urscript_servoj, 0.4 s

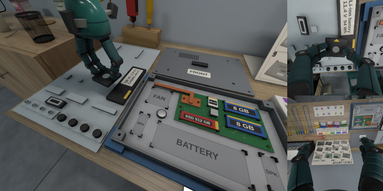R joints 150 92 -101 89 -61 115 119, 397 -388 485, 0 0 -100, 0 100 0, 126, tips 0 -75 146, 12 74 147, -12 74 147. L joints 86 72 -86 128 -102 71 -22, 360 214 67, 0 0 -100, -16 -99 0, 38, tips 0 28 146, 12 -27 147, -12 -27 147. Torso joints 454. Base. Head 22 49. Camera 178 29 236, 61 24 -75, 37 -93 0
servoj([2.6128, 1.6086, -1.7673, 1.5563, -1.0638, 2.0076, 2.0827]) # right
rq_move(0) # right
set_thumb([0.000, -0.075, 0.146]) # right
set_index([0.012, 0.074, 0.147]) # right
set_middle([-0.012, 0.074, 0.147]) # right
servoj([1.4946, 1.2613, -1.5094, 2.2359, -1.7846, 1.2431, -0.3914]) # left
rq_move(177) # left
set_thumb([0.000, 0.028, 0.146]) # left
set_index([0.012, -0.027, 0.147]) # left
set_middle([-0.012, -0.027, 0.147]) # left
set_torso([0.454])
set_base([0.000, 0.000, 0.0000])
set_head([0.3790, 0.8511])

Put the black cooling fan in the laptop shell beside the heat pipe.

servoj([2.6142, 1.6093, -1.7664, 1.5570, -1.0632, 2.0085, 2.0837]) # right
servoj([1.5647, 0.8904, -1.4743, 2.1052, -1.7873, 1.3433, -0.0333]) # left
rq_move(207) # left
set_thumb([0.000, 0.014, 0.142]) # left
set_index([0.012, -0.017, 0.144]) # left
set_middle([-0.012, -0.017, 0.144]) # left
set_base([0.000, 0.000, 0.0001])
